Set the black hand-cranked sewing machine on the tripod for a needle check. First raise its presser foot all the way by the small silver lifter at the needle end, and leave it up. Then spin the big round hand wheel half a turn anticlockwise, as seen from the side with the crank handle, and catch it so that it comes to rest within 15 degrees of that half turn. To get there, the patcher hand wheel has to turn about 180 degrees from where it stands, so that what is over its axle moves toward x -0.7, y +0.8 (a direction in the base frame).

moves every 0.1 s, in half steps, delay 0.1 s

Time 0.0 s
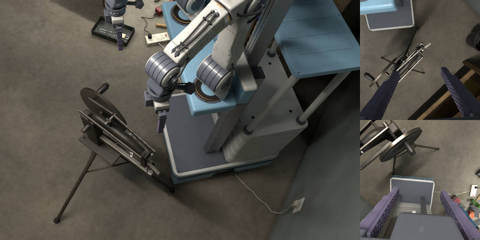C563 R471738451500600500476500597080e523637487 L509716359500600500523500403080e560636409

hold
R498508500500498502500 L502512496504492500500
R492520497499494506500 L505534493508478499500
R489536495499488510500 L508560485516460498500
R483550492498482514500 L509584479521446496500
R479558489496478516500 L511596475525436497500
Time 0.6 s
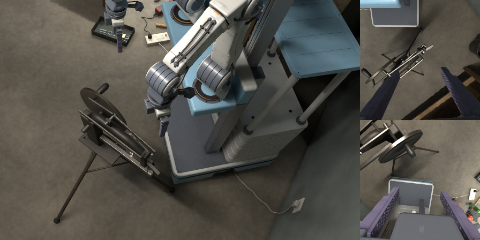C563 R469742450496600499473500596080e522637486 L510723357500600506537505407080e557636406

R479562489496478516500 L513604473525430497500
R479564489496478516500 L515604476525428495500
R479564491496478518480 L515604476523428495460
R479564489494476517500 L513604475523428495500
R479564489494476517500 L513602475521428495500
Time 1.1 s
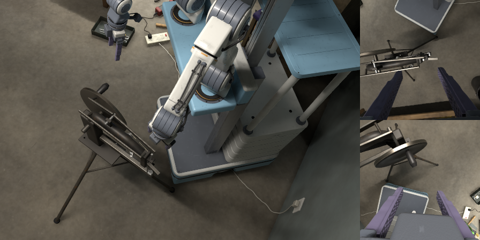C563 R465755448485599495457498590060e516639482 L512744352496597523577518439053e547638390

R479562489494474517500 L513602475521428495500
R481564490492474515500 L513602475521428495500
R483562488490474515500 L515602478519428494500
R483562488490474515500 L515602478519428492500
R483562488488474515500 L515600480519428492500
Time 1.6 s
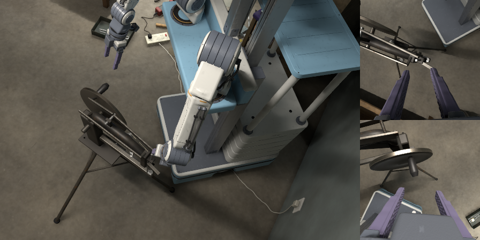C563 R461769446476596486442497581060e507644476 L515766347485593533597520489040e542647369

R486562486486472512500 L513600477519428490500
R486560484484472512500 L513598479517428490500
R488558482484472512500 L510598481518428488500
R490554485484474512500 L510592483518432488500
R492548485485476510500 L508584487515436490500
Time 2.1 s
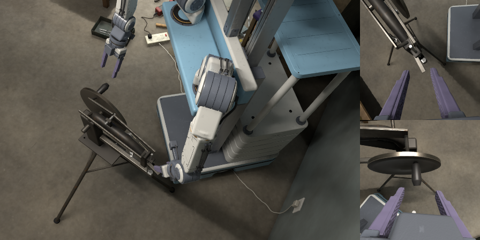C563 R458782442471591471427498568060e494652471 L517787343473590535590511542040e542660350

R494538487485480508500 L505570493513446490500
R495530489487484506500 L502554496511456491500
R497520492491490505500 L500536498509470493500
L498520498504482497500
R498502498498498502500
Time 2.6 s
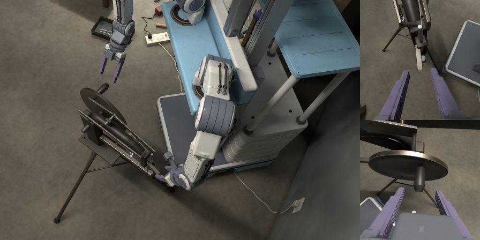C563 R457789440471587460419500558060e484660470 L518799341467588533571500570040e543672340

L500502500
hold
hold
L491522509500502502500
L482546518500502502496
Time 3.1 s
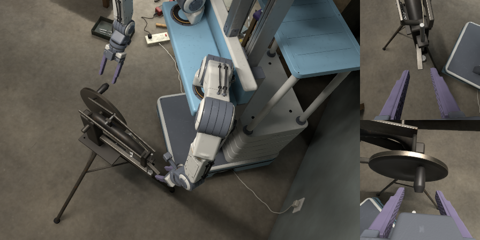C563 R456789440471586459419500558060e483661470 L518800341467588533570500572040e543673339

L477564525
L477564525500500500493
L481554522
L486540516500500500495
L491526509
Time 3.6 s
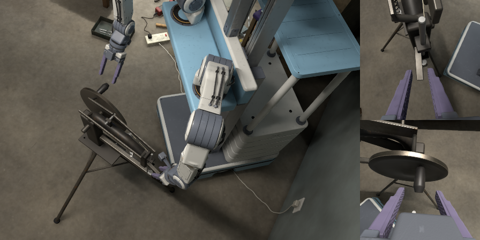C563 R456789440471586459419500558060e483661470 L514812346466588533570500571024e538682335

L494514503
hold
hold
L500500502
L500500502500500500476
hold
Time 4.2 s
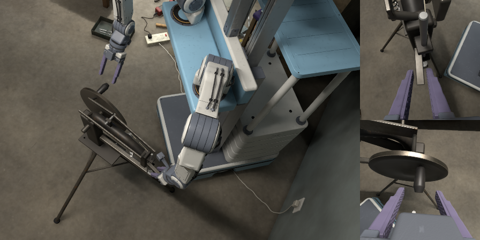C563 R456789440471586459419500558060e483661470 L513814347466588533570500571024e537685334

hold
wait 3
L500492500
L500486500
L500478500
L500474500
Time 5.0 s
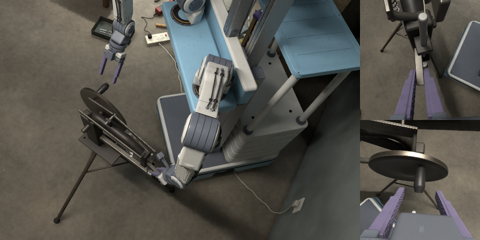C563 R456789440471586459419500558060e483661470 L513814347466588533571500571013e537685334

L500474500
L500478500
L500482500
hold
hold
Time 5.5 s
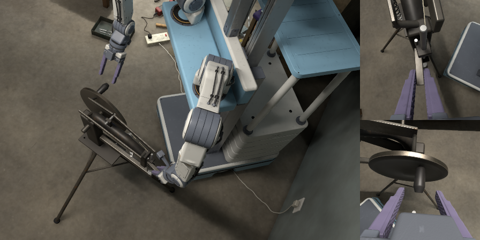C563 R456789440471586459419500558060e483661470 L513810347467588533571500571014e537681336

hold
R495518491 L500496500500500502526
R490536483 L500500500
R485554474
R481560472500500500494
R481558473
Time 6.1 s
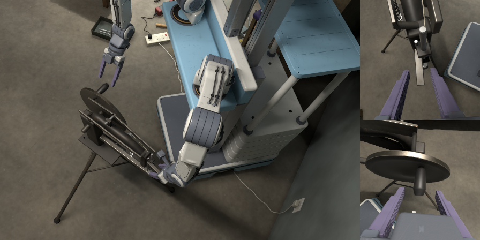C563 R455794437471586459419500558060e480666467 L512810347466588533571501571039e537681336

R483552476500500500486 L502498498
R486540482 L509480493
R490528487500500500480 L518456484
R495518491 L527426473
R497510496500500500488 L537406464
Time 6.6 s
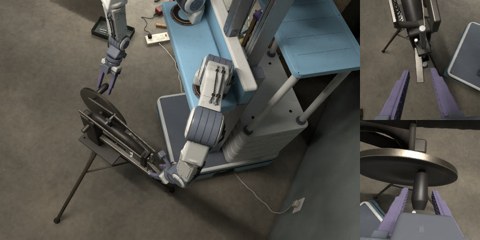C563 R452804433471587459418500558040e475676462 L514808346466588533571501571039e539679336

L539402464
L536412468
L523440479500500498500
hold
L502490496
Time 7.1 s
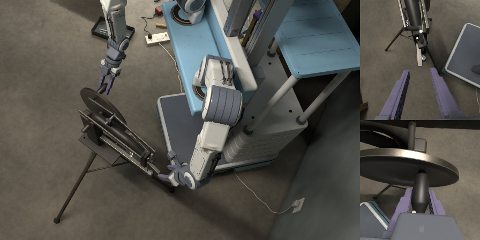C563 R451805432471587459419500558029e474677461 L521790339466588533570501571039e547665344

hold
hold
R511498489 L500500500
R527496479
R549496464
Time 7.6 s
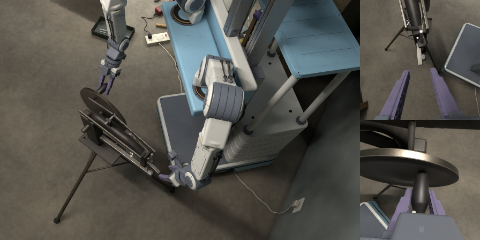C563 R451805432471587459419500558029e474677461 L521788339466588533570500571039e547664345

R566500452
R579514445
R584526442
R582540444
R577554447
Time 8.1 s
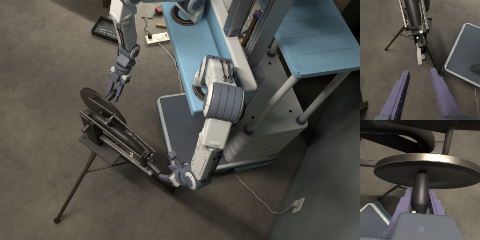C563 R464805423470586459419500558029e483677449 L521788339466588533570500571039e547664345

R566566456
R555578462
R539596475
R524610485
R506622499
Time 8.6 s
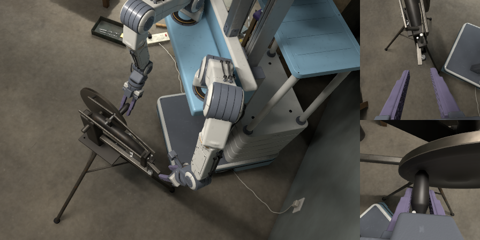C563 R476819414471586459419500558029e490691433 L521788339466588533570500571039e547664345

R489622511
R469614526
R453600537
R442576545
R438552549500502500507 L500500500
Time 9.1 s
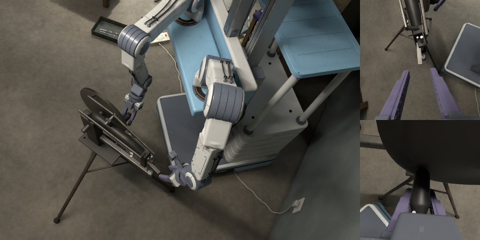C563 R475844414471587459418500557031e486716431 L521788338466588533570500571039e547664345

R442528543
R453510535 L502500500
R469500522
hold
L500500500
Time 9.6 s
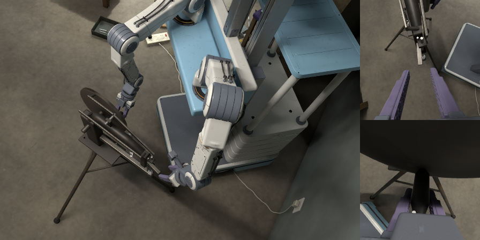C563 R466852422471587460418499558029e476724440 L521788339466588533571500571039e547664345

R496494503
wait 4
R500500500
hold
hold
hold
R500500500500500500530
hold
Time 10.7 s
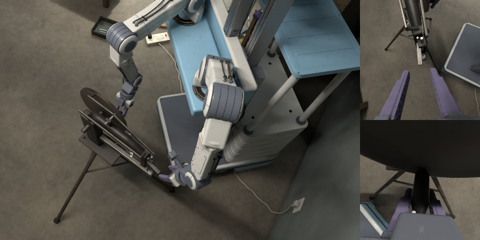C563 R465852422471587459418499558029e476725441 L521788339466588533570500571039e547664345

hold
hold
R501492504
R506472513
R513448524
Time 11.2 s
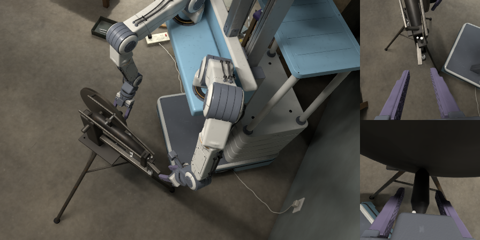C563 R465852423471587459418499558059e476724441 L521788339466588533570500571039e547664345

R526426537
R533412546
R538408553
R538416553
R533432544
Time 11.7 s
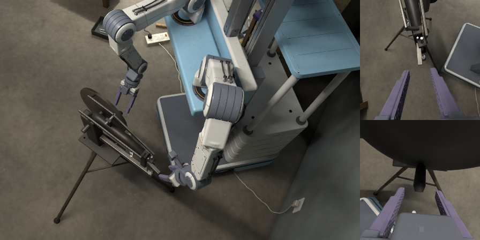C563 R471836431471587459418499558059e474712443 L521788339466588533570500571039e547664345

R524452533
R514472520
hold
hold
hold
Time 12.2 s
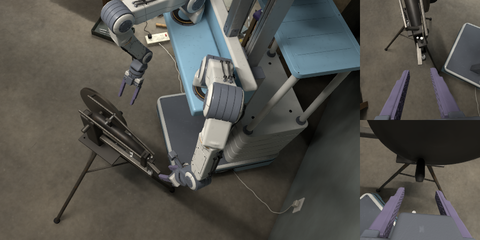C563 R475828437471587459418499558059e472704446 L521788339466588533570500571039e547664345

hold
hold
hold
hold
hold
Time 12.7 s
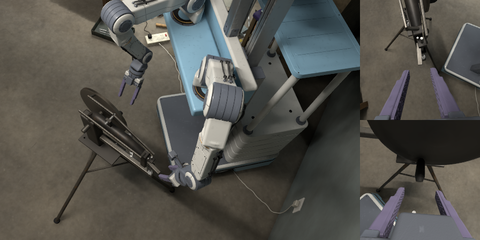C563 R475828437471587459418499558059e472704446 L521788339466588533570500571039e547664345

hold
hold
hold
hold
hold
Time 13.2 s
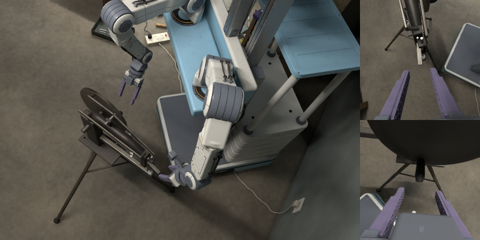C563 R475828437471587459418499558059e472704446 L521788339466588533570500571039e547664345

done
